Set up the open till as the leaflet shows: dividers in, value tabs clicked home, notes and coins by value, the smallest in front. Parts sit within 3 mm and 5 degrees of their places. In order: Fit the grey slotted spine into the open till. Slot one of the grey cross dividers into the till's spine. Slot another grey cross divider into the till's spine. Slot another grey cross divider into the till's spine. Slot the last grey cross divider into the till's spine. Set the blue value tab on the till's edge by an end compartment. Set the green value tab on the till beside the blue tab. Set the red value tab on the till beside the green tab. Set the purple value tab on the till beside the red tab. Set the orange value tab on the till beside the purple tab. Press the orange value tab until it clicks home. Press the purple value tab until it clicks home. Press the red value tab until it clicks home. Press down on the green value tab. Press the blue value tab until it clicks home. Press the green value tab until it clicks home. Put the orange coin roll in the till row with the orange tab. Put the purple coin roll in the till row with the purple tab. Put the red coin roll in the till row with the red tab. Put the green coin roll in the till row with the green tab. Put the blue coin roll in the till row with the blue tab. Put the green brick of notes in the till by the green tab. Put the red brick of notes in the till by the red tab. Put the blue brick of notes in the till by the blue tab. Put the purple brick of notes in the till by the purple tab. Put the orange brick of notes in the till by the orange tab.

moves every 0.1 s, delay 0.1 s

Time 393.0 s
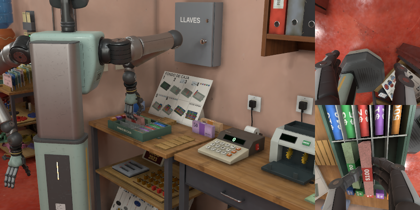C515 R469661772512598513425517436018t500481644i523517646m500517647r477517646e521551750 L310738730500600499540501592126t500576645i523426647m500426647r477426647e271600742

R500504499
R500504499
R500504499
R500503499
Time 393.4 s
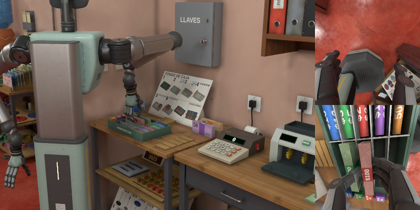C515 R470663772512598513425518436018t500481644i523517646m500517647r477517646e521553751 L310738730500600499540501592126t500576645i523426647m500426647r477426647e271600742

hold
R500499499
hold
hold
hold
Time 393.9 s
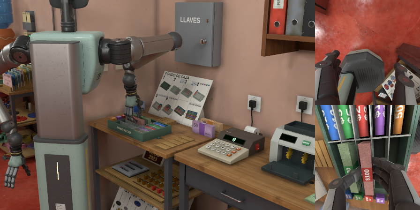C515 R469664772512598513425518436018t500481644i523516646m500517646r477517646e521553751 L310738730500600499540501592126t500576645i523426647m500426647r477426647e271600742

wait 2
R500498499
R500497499
R501498498
hold
R501500498
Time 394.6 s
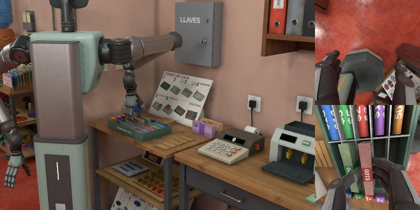C515 R470664772512598513425517436018t500481644i523516646m500517647r477517646e521553751 L310738730500600499540501592126t500576645i523426647m500426647r477426647e271600742

R501501498
hold
R500501499t500518493i500488496m500487495r500489496
Rt500506498i500496499m500496499r500496499
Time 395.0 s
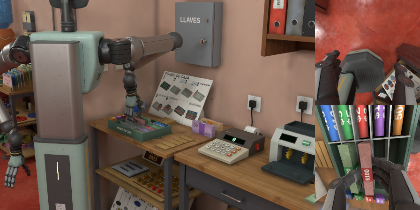C515 R470664771512598513425518436018t500481644i523516646m500517646r477517646e522553750 L310738730500600499540501592126t500576645i523426647m500426647r477426647e271600742

Rt500499500i500501500m500501500r500501500
hold
Ri500501500m500501500r500501500
Rt500500499i500501500m500501500r500501500
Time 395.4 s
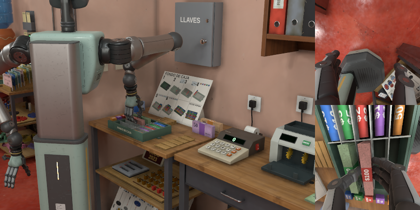C515 R470664772512598513425518436022t500478644i523518646m500518647r477518646e522554750 L310738730500600499540501592126t500576645i523426647m500426647r477426647e271600742

R500499499i500502500m500502500r500502500
R500496499
R500492499i500501500m500501500r500501500
R501490499
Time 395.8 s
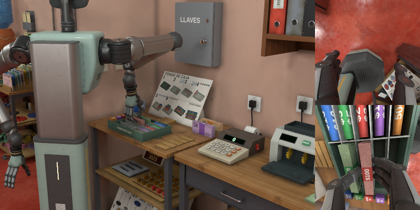C515 R470663771512598513425517436024t500478643i523520646m500520647r477520646e522553750 L310738730500600499540501592126t500576645i523426647m500426647r477426647e271600742

R501491499
hold
R500498499t500499501i500501500m500502500r500501500
Ri500502500r500502500
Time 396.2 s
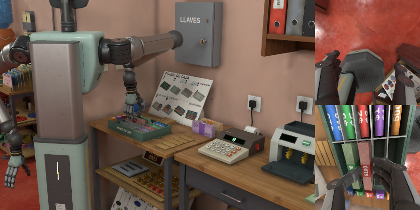C515 R470661771512598513425518436024t500478643i523520646m500520647r477520646e522551750 L310738730500600499540501592126t500576645i523426647m500426647r477426647e271600742

hold
Rt500499501
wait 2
R500491505500498500500t500496500i500504500m500504500r500504500
R500483514501495499500t500496500i500505500
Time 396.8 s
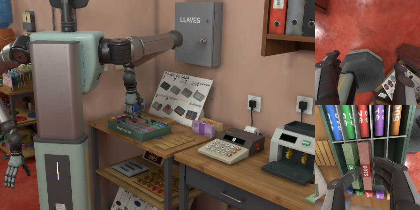C515 R470660772512598513425517436028t500476645i523522646m500522647r477522647e522551750 L310738730500600499540501592126t500576645i523426647m500426647r477426647e271600742

R499483530502491499500t500496500m500504500
R498487545502485498500r500502500e491489508
R497492554504475497500e489491510
R497494558506467496500e491495508
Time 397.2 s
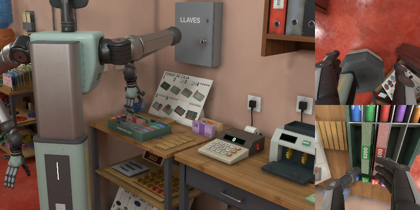C515 R469654788512598518439521423036t500473645i523526646m500526647r477526647e520547751 L310738730500600499540501592126t500576645i523426647m500426647r477426647e271600742

R498496557507465497500e495498504
R498498558507465498500
R499499558508467499500
R499500558508468500500
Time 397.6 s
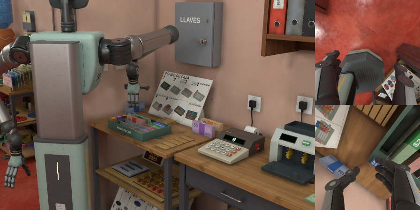C515 R467652814504595531486531406036t500472645i523526646m500526647r477526647e517545754 L310738730500600499540501592126t500576645i523426647m500426647r477426647e271600742

R499501559508466501500e499516504
R499503558508465502500
R500505557508466503500
R499506555507469503500
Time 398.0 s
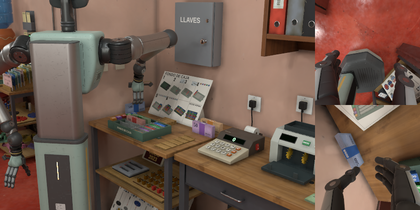C515 R467653840484591538533541415036t500472645i523526646m500526647r477526647e515550757 L310738730500600499540501592126t500576645i523426647m500426647r477426647e271600742

R499510548505478502500
R499514540503488501500
R499515523502495501500
R500513508502498501500
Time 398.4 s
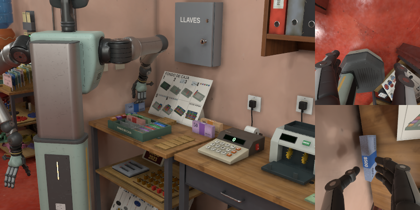C515 R466657859472589536554546429036t500472645i523526646m500526647r477526647e503558766 L310738730500600499540501592126t500576645i523426647m500426647r477426647e271600742

R501507500
hold
R501499498500500500500
hold
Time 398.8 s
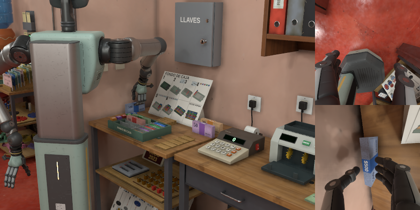C515 R466661861471588537555547431036t500472645i523526646m500526647r477526647e501561767 L310738730500600499540501592126t500576645i523426647m500426647r477426647e271600742

hold
R500499499
hold
hold
R498505502500501500500
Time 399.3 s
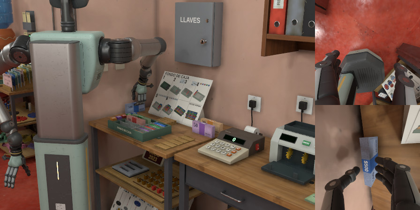C515 R466661861471588537555547431036t500472645i523526646m500526647r477526647e501561767 L310738730500600499540501592126t500576645i523426647m500426647r477426647e271600742

R496512505500502500500
R496515504
R499513501
R501507499
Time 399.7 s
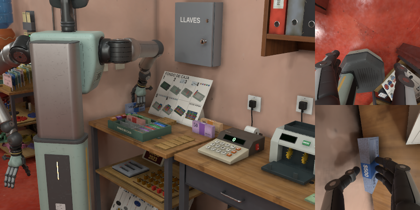C515 R464665863471588537554547430036t500472645i523526646m500526647r477526647e497565769 L310738730500600499540501592126t500576645i523426647m500426647r477426647e271600742

hold
hold
hold
R500499499t500501500i500499500m500498500r500498500
Rt500505500i500495500m500494500r500495500
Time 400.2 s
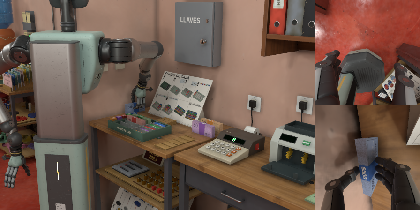C515 R465667863471588537554547430036t500472645i523526646m500526647r477526647e497566769 L310738730500600499540501592126t500576645i523426647m500426647r477426647e271600742

R500499499t500508500i500492500m500491500r500491500
R500499499t500511500i500490500r500489500
Rt500501500i500496500m500500499r500498500
Rt500505498i500499499m500496498r500498498
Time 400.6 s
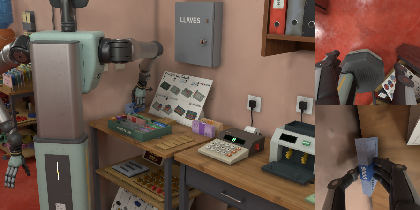C515 R464668863471588537554547430026t500477646i523520647m500521647r477520647e497566769 L310738730500600499540501592126t500576645i523426647m500426647r477426647e271600742

Rt500515494i500494497m500491497r500493497
Rt500525488i500488495m500486495r500487495
Rt500526488i500486495m500485495r500486495
Ri500485495m500484495r500485495
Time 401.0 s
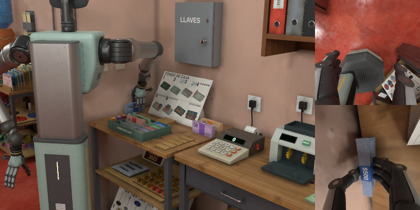C515 R464668863471588537554547430020t500481643i523520646m500519646r477519646e496567769 L310738730500600499540501592126t500576645i523426647m500426647r477426647e271600742

hold
Rm500483494
hold
hold
R501498499
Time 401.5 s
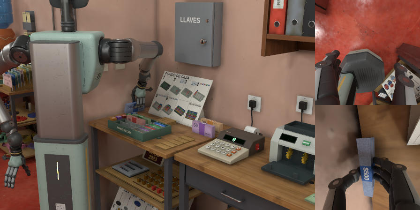C515 R464668863471588537554547430020t500482643i523520646m500519646r477519646e496567769 L310738730500600499540501592126t500576645i523426647m500426647r477426647e271600742

R501493497
R502487493499500499500
R505483481496499496500
R507483466492498494500
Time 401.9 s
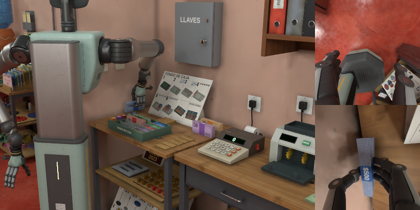C515 R465664861473589536554545429020t500482643i523519646m500519647r477519646e498564769 L310738730500600499540501592126t500576645i523426647m500426647r477426647e271600742

R509485455489497491500e513477494
R510489449487496489500
R510494452488496490500t500522491
R508500460490497492500
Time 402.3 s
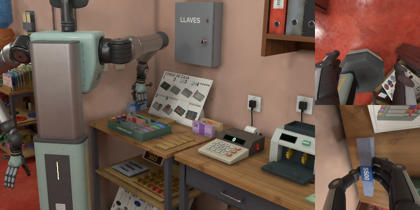C515 R469659842484597520563525426020t500482643i523519646m500519646r477519646e504554765 L310738730500600499540501592126t500576645i523426647m500426647r477426647e271600742

R505505474493499495500e500504500
R502507488e499510501
R501505496e499508501
hold
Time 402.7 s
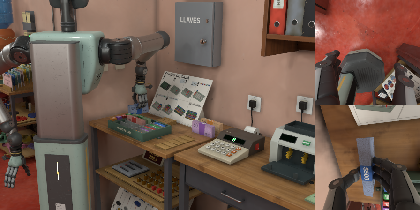C515 R470662832490599512565516426020t500482643i523519646m500519646r477519646e505553764 L310738730500600499540501592126t500576645i523426647m500426647r477426647e271600742

hold
hold
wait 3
R500500499
R500502499501499501500
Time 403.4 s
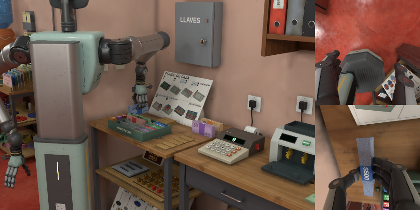C515 R470662833490599512565515426020t500481644i523519646m500519646r477519646e506554764 L310738730500600499540501592126t500576645i523426647m500426647r477426647e271600742

R500504499
R501504498501500502500
R501504498502500502500
R500504499
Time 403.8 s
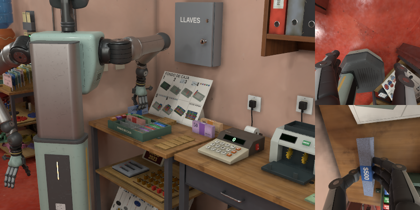C515 R470664833488598513565517426019t500481644i523519646m500519646r477519646e506555764 L310738730500600499540501592126t500576645i523426647m500426647r477426647e271600742

R499503499502500501500
R500503499502500502500
R501504499
R500504499
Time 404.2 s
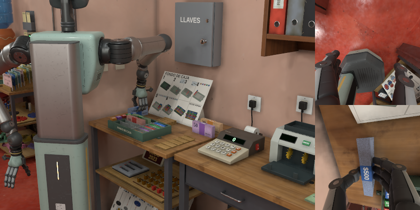C515 R470666833486598515565521427019t500481644i523519646m500519646r477519646e508557763 L310738730500600499540501592126t500576645i523426647m500426647r477426647e271600742

R500504498
R500504498
R501502499
R501498499
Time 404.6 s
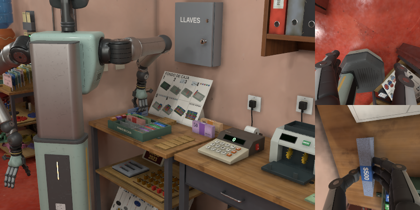C515 R470668833486598516565521427019t500481644i523519646m500519646r477519646e508558763 L310738730500600499540501592126t500576645i523426647m500426647r477426647e271600742

hold
R500499499m500483493
hold
hold
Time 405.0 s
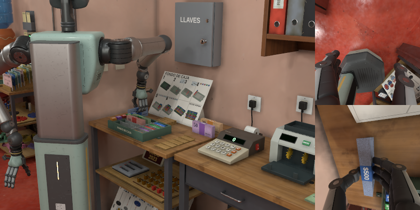C515 R470668833486598516565521427019t500481644i523519646m500519646r477519646e508558763 L310738730500600499540501592126t500576645i523426647m500426647r477426647e271600742

hold
R501499499t500512495i500492497m500490496r500492497
Rt500501500i500499500m500499500r500499500
Rt500499500i500501500m500501500r500501500
hold
Rt500500499i500501500m500501500r500501500
Rt500499500i500501500m500501500r500501500
Rt500496500i500505500m500504500r500505500
Rt500493501i500505500m500505500r500505500
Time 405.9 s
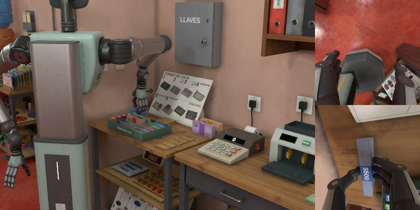C515 R470668833486598516565521427025t500478644i523521646m500521647r477521647e508558763 L310738730500600499540501592126t500576645i523426647m500426647r477426647e271600742

hold
Rt500496501m500503500
Rr500501500
Rr500501500
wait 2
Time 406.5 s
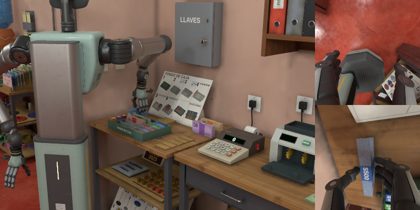C515 R470668833486598516565521427036t500472645i523526646m500526647r477526647e508558763 L310738730500600499540501592126t500576645i523426647m500426647r477426647e271600742

R500488499
R500478499500502500500t500502500i500499500m500498500r500498500
R500476499499513499500
R500481498497527498500t500507498i500497499m500496499r500496499
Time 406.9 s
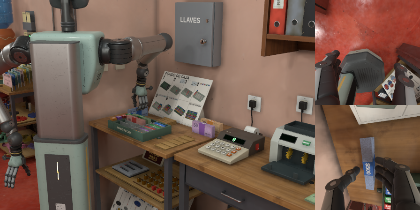C515 R470662833486598516562521425035t500473645i523526646m500526647r477525647e509555762 L310738730500600499540501592126t500576645i523426647m500426647r477426647e271600742

R499484499496538498500t500501500i500501500m500499500r500499500
R499487500495544498500i500499500
R500490500494547499500
R500491500494548500500
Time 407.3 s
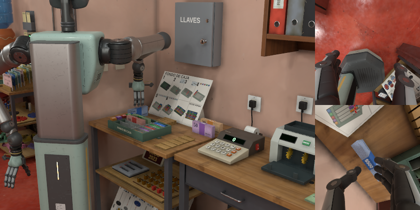C515 R470655833498599514510514401031t500475645i523525646m500524647r477524647e507554763 L310738730500600499540501592126t500576645i523426647m500426647r477426647e271600742

R500492499494548501500e484504510
R499492499495547501500e484498510
R500491499495547502500e486493508
R499490498496547503500e488491506
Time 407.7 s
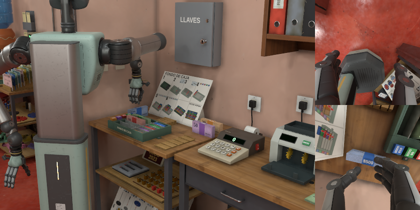C515 R470652833502600505441505419031t500475645i523524646m500524647r477524647e501555767 L310738730500600499540501592126t500576645i523426647m500426647r477426647e271600742

R498495496497546504500e496499502
R497499495498546505500e502503499
R499504495498547505500e507509498
R500506497499547506500e510513495
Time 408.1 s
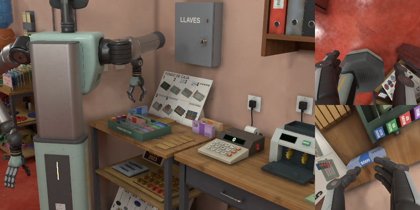C515 R468651831497600500403497477032t500475645i523524646m500524647r477524647e499554768 L310738730500600499540501592126t500576645i523426647m500426647r477426647e271600742

R500508498500547506500
R501509497501547506500
R500509498502545505500
R500510498503541504500
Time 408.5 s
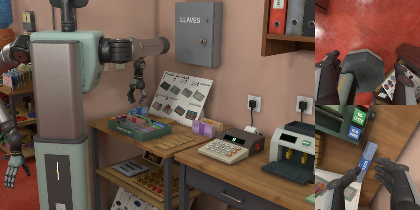C515 R468655831490599505412489546032t500475645i523524646m500524647r477524647e505560764 L310738730500600499540501592126t500576645i523426647m500426647r477426647e271600742

R500510498502528503500
R500508498502515502500
R500504499501506501500
hold
